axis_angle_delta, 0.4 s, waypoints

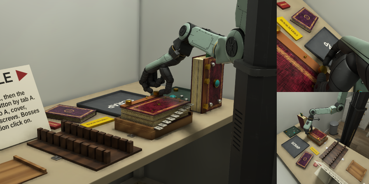R 537 171 90, 0 0 -100, 67 75 0, 12, tips 22 34 129, 23 78 130, 8 52 89, -13 48 79. Base. Camera -1068 545 535, 95 -18 -26, -18 -98 1

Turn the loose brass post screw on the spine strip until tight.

position: 0.0 0.2 0.0; rotation: -0.01 0.00 1.00 32.8; gripper: 1.2; thumb: 0.0 0.0 0.0; index: 0.0 0.0 0.0; middle: -0.1 0.1 0.0; ring: 0.0 0.1 -0.1
base: 0.0 0.0 0.0
